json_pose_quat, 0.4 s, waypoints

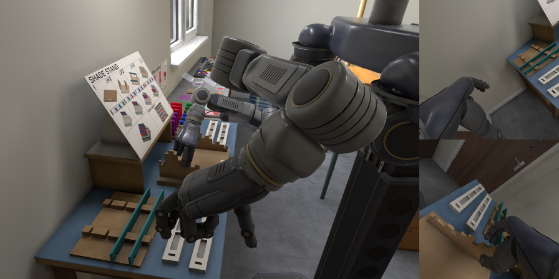R 450 -228 107, 21 4 -98, 14 99 7, 30, tips 15 24 124, 24 69 125, 6 69 125, -10 40 65, -21 39 60. L 401 329 346, 0 0 -100, -98 21 0, 96, tips 15 12 123, 23 -106 124, 6 -106 125, -10 -41 66, -21 -39 60. Base. Camera 425 604 644, -6 -88 -47, -100 4 5
{"right": {"position": [0.450, -0.228, 0.107], "rotation": [0.103, 0.074, 0.992, 0.029], "gripper": 0.030, "thumb": [0.015, 0.024, 0.124], "index": [0.024, 0.069, 0.125], "middle": [0.006, 0.069, 0.125], "ring": [-0.010, 0.040, 0.065], "little": [-0.021, 0.039, 0.060]}, "left": {"position": [0.401, 0.329, 0.346], "rotation": [0.001, 0.630, -0.776, 0.000], "gripper": 0.096, "thumb": [0.015, 0.012, 0.123], "index": [0.023, -0.106, 0.124], "middle": [0.006, -0.106, 0.125], "ring": [-0.010, -0.041, 0.066], "little": [-0.021, -0.039, 0.060]}, "base": [0.000, 0.000, 0.000]}

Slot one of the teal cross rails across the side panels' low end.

{"right": {"position": [0.451, -0.228, 0.161], "thumb": [0.015, 0.025, 0.124], "middle": [0.006, 0.070, 0.125], "ring": [-0.010, 0.041, 0.066]}, "left": {"little": [-0.020, -0.038, 0.060]}}
